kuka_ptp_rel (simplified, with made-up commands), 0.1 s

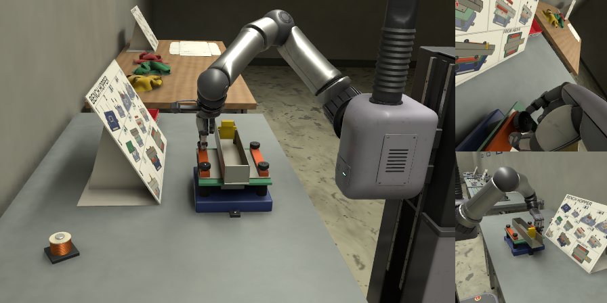R joints 142 31 44 112 -74 -97 145, 433 -174 112, 0 0 -100, 4 -100 0, 20, tips 13 17 104, 13 62 105, 5 36 62, -8 34 55. Torso joints 632. Base. Camera 480 878 522, -10 -92 -38, -100 9 4

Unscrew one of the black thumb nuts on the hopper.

PTP_REL {A1 0.06, A2 0.06, A3 -0.01, A4 0.07, A5 -0.20, A6 0.11, A7 -0.36}
GRIP(18.6)
SET_thumb({thumb_x 0.2, thumb_y 2.9, thumb_z 0.0})
SET_index({index_x 0.0, index_y -2.4, index_z 0.0})
